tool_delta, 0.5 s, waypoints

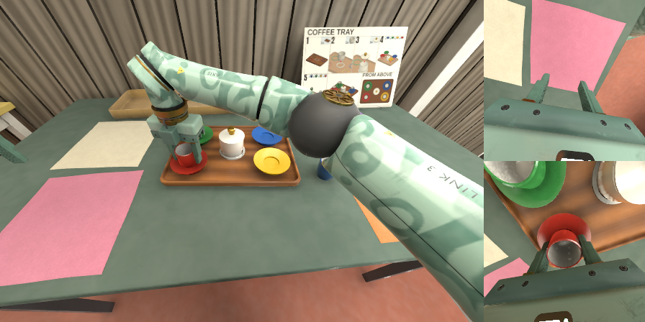R -148 307 314, 0 100 0, 98 0 -19, 53. L -408 206 176, -1 100 2, 10 2 -99, 56. Base. Head -6 46. Camera 353, 0 72 70, 100 0 0

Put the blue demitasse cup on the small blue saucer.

R500500494500500500526 L500501499500500499500 B500500500 E500500
